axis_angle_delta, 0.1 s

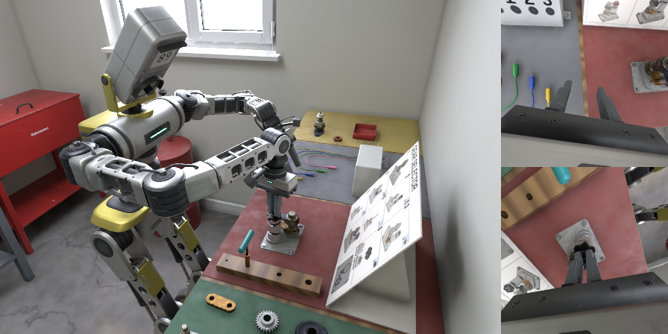R 485 -17 110, 0 0 -100, -98 20 1, 8. L 458 243 105, 53 -12 -84, -21 -98 1, 46. Camera 744 -725 680, -36 79 -50, 91 40 -3

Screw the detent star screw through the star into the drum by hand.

right position: 0.1 0.0 -0.1; rotation: -0.99 0.07 0.08 0.5; gripper: 2.3
left position: 0.1 0.0 0.0
